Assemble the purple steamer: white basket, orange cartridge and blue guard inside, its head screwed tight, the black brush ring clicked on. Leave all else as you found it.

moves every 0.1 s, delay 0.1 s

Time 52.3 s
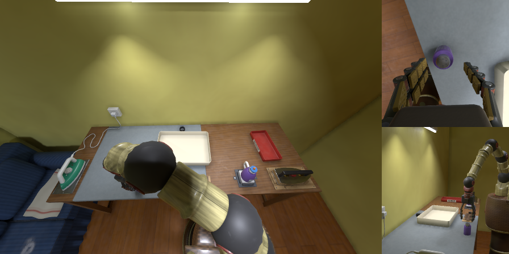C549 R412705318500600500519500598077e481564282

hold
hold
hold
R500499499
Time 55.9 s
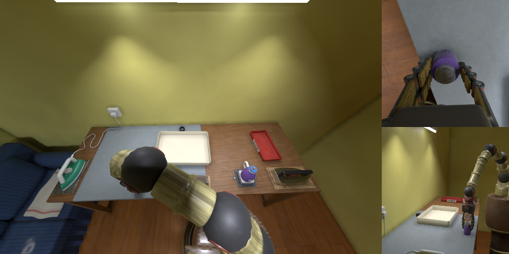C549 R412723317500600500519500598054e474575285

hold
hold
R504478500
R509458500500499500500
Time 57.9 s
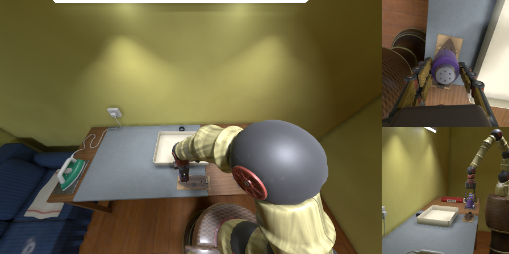C549 R493689324499600500477500597054e529538272

R559486505500492499500
R559486505500491498500
R558486505500491498500
R558486504500492498500
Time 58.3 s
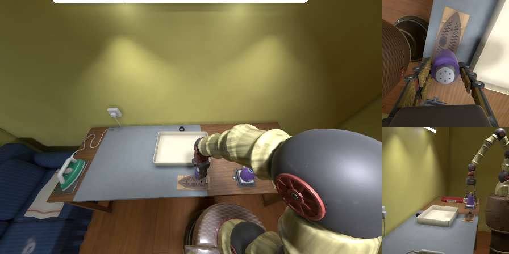C549 R516684326499600500466500594054e540534265

R558486505500492499500
R559486505501492499500
R559486505501492498500
R559486504500492498500
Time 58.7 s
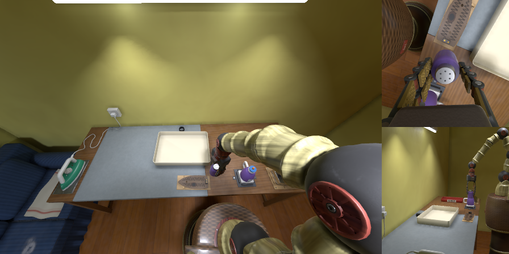C549 R540678328498600500455499589054e547532259

R558486505500491498500
R558486506500491498500
R559486505500492498500
R560486505500492499500
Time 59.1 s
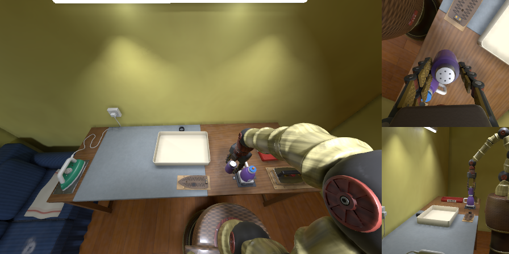C549 R563673330499600501444499583054e550531256

R559486505500492499500
R559486505499491498500
R558490505500491498500
R554497504500492499500
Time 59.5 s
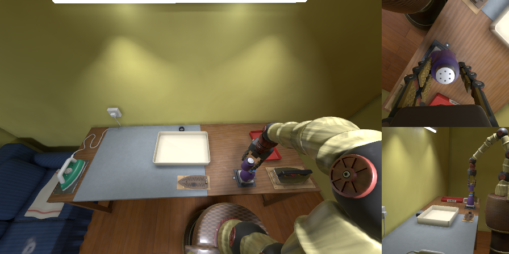C549 R587668332499600500435499576054e554531259

R537511503500495499500
R518522501
R504518500
R500506499
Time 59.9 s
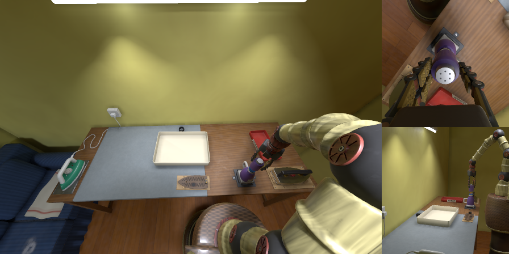C549 R600674333499600500430499572054e560533266

hold
hold
hold
hold
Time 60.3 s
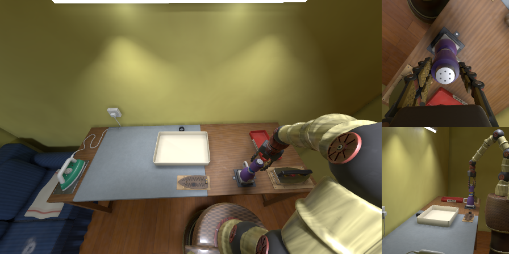C549 R600674333500600500430500572054e561534267

R499499500
R499499500
hold
hold
R500508499
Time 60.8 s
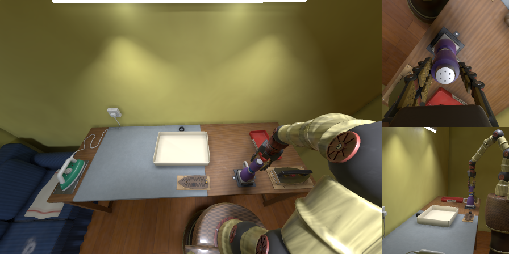C549 R600675333500600500430500572054e561534268

R500518499
R500519499
R500513499
R500511498
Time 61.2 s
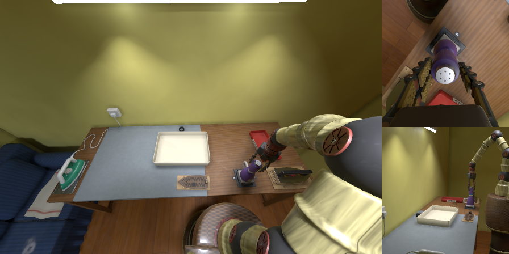C549 R600681333500600500430500572054e563536272

R500511498
R500511499
R499509499
R499507499
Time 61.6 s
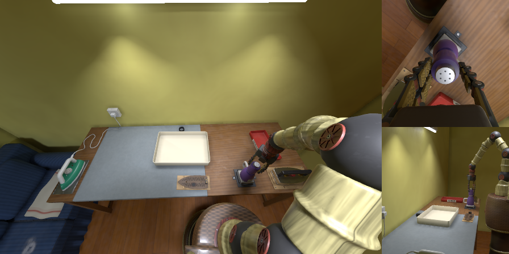C549 R600686333500600500430500572054e565537275

R500504499
R500501499
hold
hold
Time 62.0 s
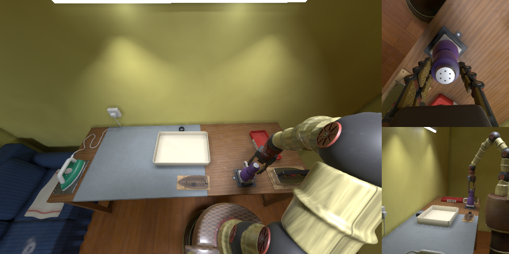C549 R600688333500600500430500572054e566538276

hold
R500501499500523500500
R500501499500546500500
R500501499500557500500
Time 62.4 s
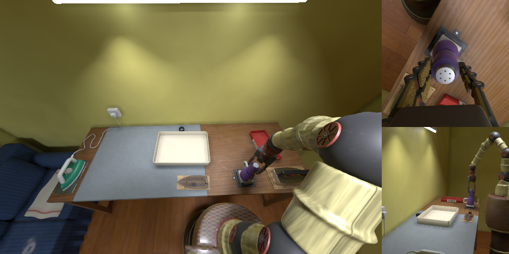C549 R600688333500600500447500585054e566538276

R500501499500558500500
R500501499500558500500
R500501499500558499500
R500501500500558499500
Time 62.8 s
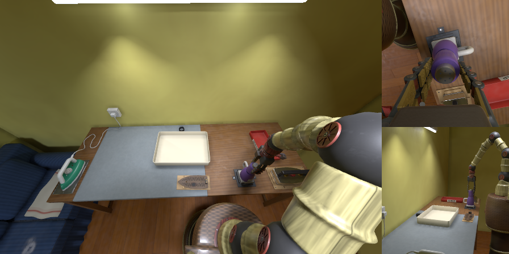C549 R600688333500600500526500597054e566538277

R500501500500559499500
R500501500500559500500
R500501500501558499500
R500501499501558499500
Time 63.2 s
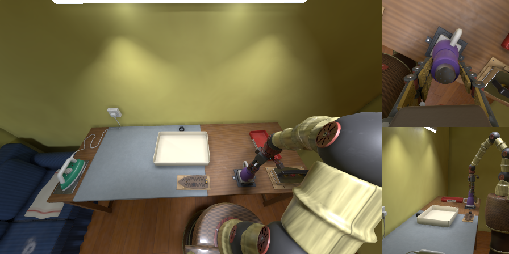C549 R600688334500600500589500545054e567539277

R500501499500558500500
R500501499500558499500
R500501499500558499500
R500501499500559499500
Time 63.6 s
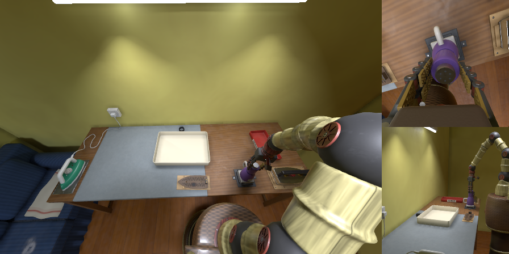C549 R600688334500600500594500465054e566539277

R500501499500559499500
R500501499500558499500
R500501499500558499500
R501501499499558499500
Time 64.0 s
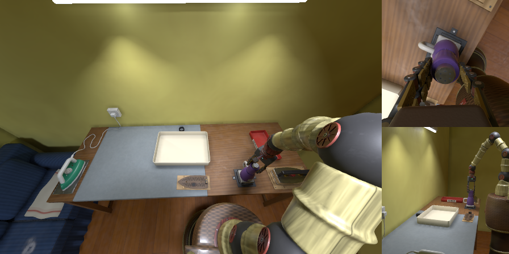C549 R600688334500600501537501407054e566539276

R501501499499558500500
R501501499499558500500
R500501498500558500500
R500501498500558500500
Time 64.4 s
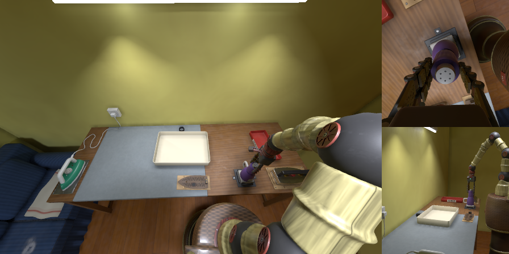C549 R600689334500600501456500410054e567539276

R500501499499558500500
R500501499499558500500
R500501498499559500500
R500501498500559500500
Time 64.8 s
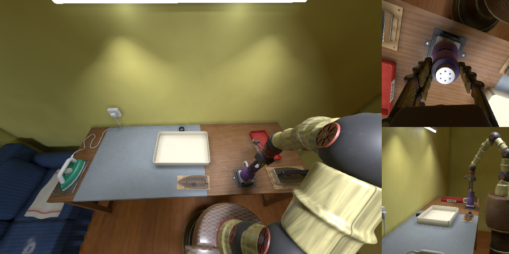C549 R600689334500600501404500472054e566539276

R500501498500554500513
R500501498500535500500
hold
hold
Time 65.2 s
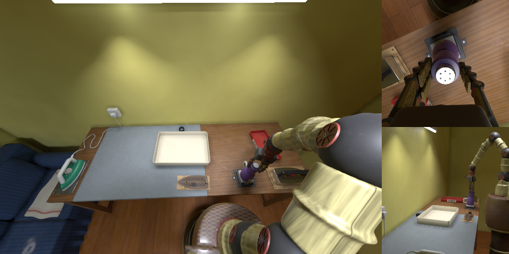C549 R600689333500600500406500533054e566539276

hold
hold
R499498499500497500500
R499498499500477500500
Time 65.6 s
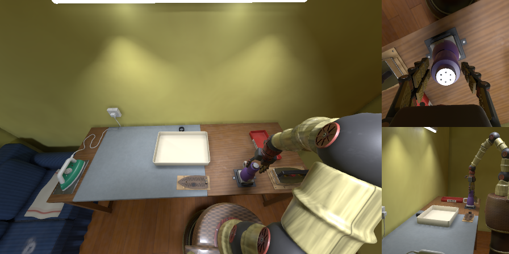C549 R600689333500600500406500533067e566539276

R500498499500456500500
R500498499500445500500
R500499499500443500500
R499499499500442500500
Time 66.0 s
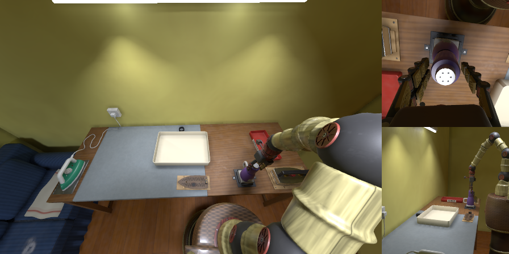C549 R600689333500600500404500472067e566539276

R499499499500442500500
R500498499500443500500
R500498499500443501500
R500498499500442501500
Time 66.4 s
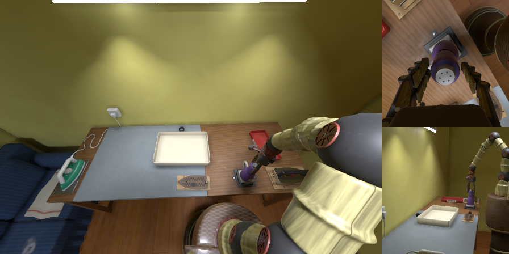C549 R600689333500600500456501410067e566539276

R500499499500442500500
R500499499500443500500
R499499499500443500500
R499499499500443500500
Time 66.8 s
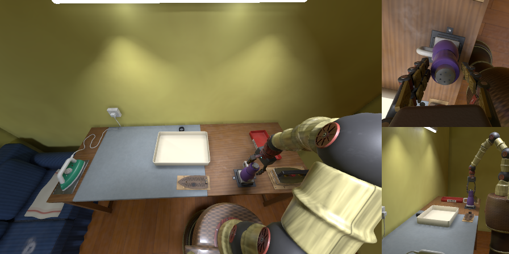C549 R600689333500600500537500407067e566539276

R499499499500442500500
R500498499500442500500
R500498499500443500500
R500498499500443500500
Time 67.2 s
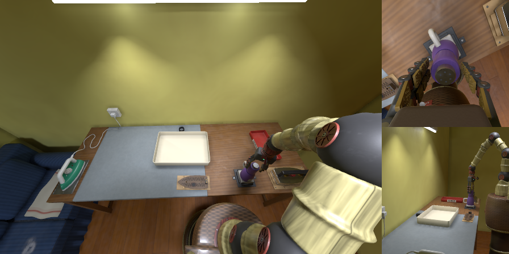C549 R600689333500600500594500465067e566539276

R500499499500443500500
R500499499500443500500
R499499499500442500500
R499498499500442500500
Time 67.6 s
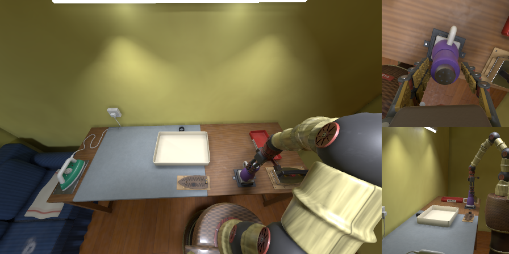C549 R600689333500600500589500546067e566539277

R499498499500443500500
R500499499500443500500
R500499499500442501500
R500499499500442501500
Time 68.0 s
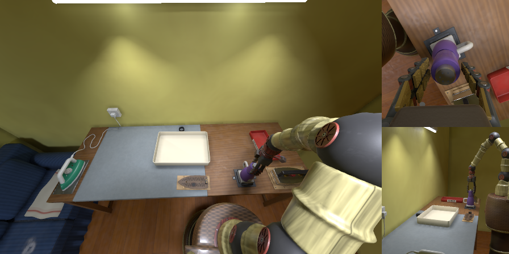C549 R600689333500600500526500597067e566539277

R500498499500443500500
R499498499501443500500
R499498499501446500500
R500499499500466500500
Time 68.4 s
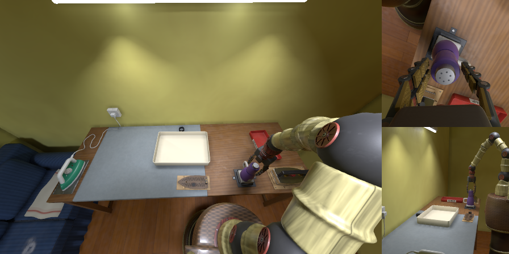C549 R600689333500600500446500584067e566539276

R500499499500487500500
hold
R499498499500500500478
hold
hold
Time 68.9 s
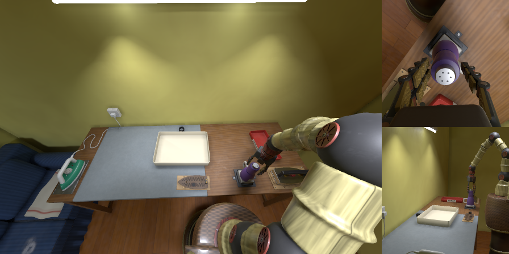C549 R600689333500600500430500571067e566539276

R500499499
hold
hold
hold
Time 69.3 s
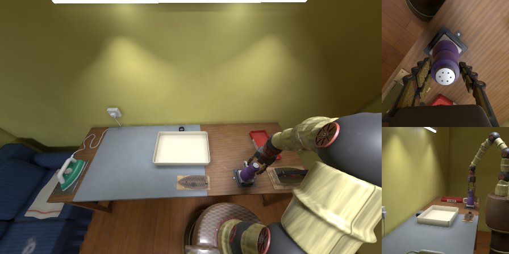C549 R600689333500600500430500571055e566539277

hold
hold
hold
hold
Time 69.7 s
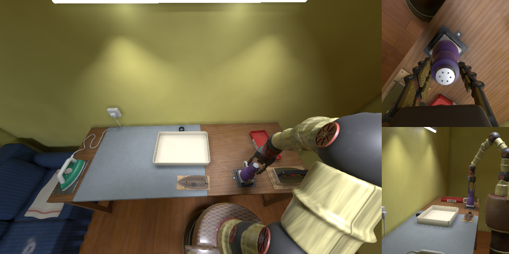C549 R600689333500600500430500571054e566539276

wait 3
R499498498
hold
hold
R499498498
hold
R499498498500504500500
R500498499500523500500
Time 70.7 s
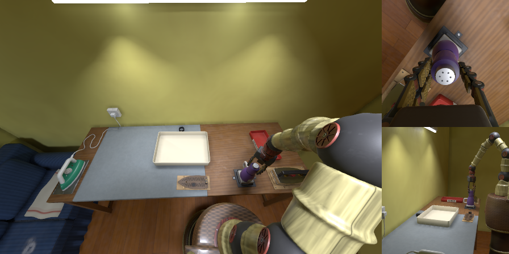C549 R600689333500600500430500572054e566539276

R500498499500544500500
R500498500500555500500
R499498500500557500500
R499498500500558500500
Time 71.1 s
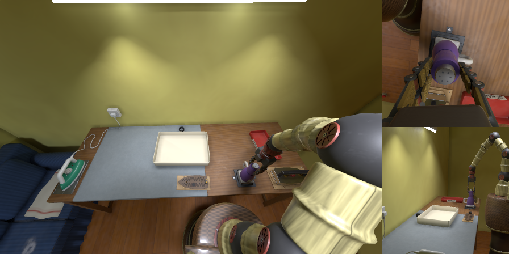C549 R600689333500600500485500599054e566539276

R499498499500558500500
R500498499500558499500
R500498499500557499500
R500498500500557500500
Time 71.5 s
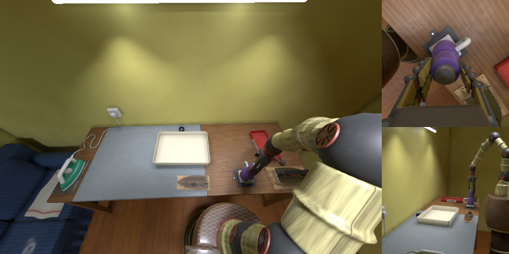C549 R600689333500600500564500577054e566539276

R500498500500558500500
R500498500500558499500
R500499499500558499500
R500499499501557499500
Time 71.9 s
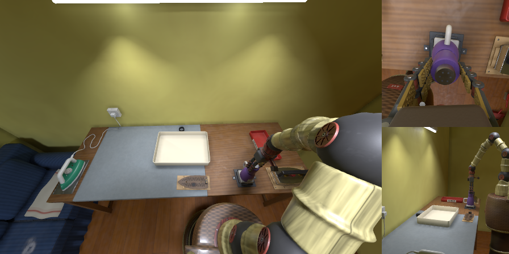C549 R600689333500600500600500505054e566539277

R500499499501557499500
R500499499500558499500
R500498499500558500500
R500499499500557499500
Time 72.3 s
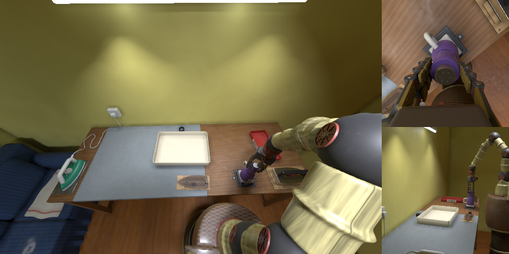C549 R600690333500600500571500429054e567539277

R500499499500557499500
R500499499500558500500
R500499499500558500500
R500499499500557500500
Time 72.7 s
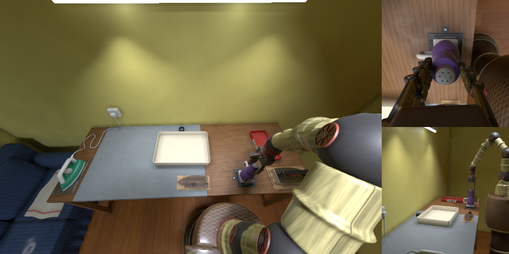C549 R600690333500600500495500400054e567539277

R500499498500557500500
R500499498500558500500
R500499499500558500500
R500498499499558500500
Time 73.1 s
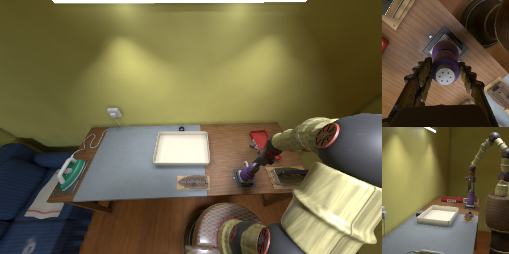C549 R600690333500600501423500436054e567539276

R500498499500557500500
R500499498500557500500
R500499498500554500513
R500498498500535500500
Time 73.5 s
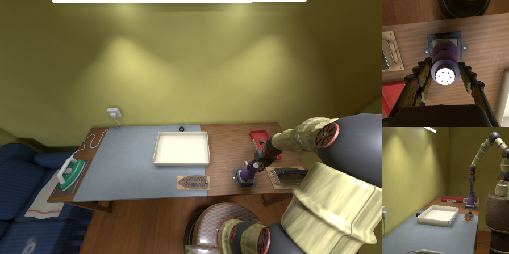C549 R600690333500600500401500513054e567539276

hold
R499498499500502500500
Re504498508
hold
